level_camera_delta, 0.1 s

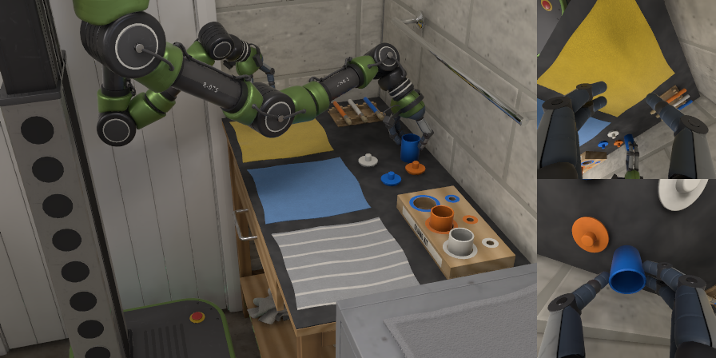R 333 793 1437, 17 97 17, -72 0 70, 44, tips 0 -31 145, 12 30 147, -12 30 147. L -44 730 1614, 33 94 8, 56 -26 79, 54, tips 0 36 146, 12 -35 146, -12 -35 146. Base. Camera 1649, -2 53 85, 100 5 0

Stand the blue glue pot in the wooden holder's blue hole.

R500500500500500500484t500499500i500495500m500499500 L500500500t500500499i500500500m500500500 B500500500
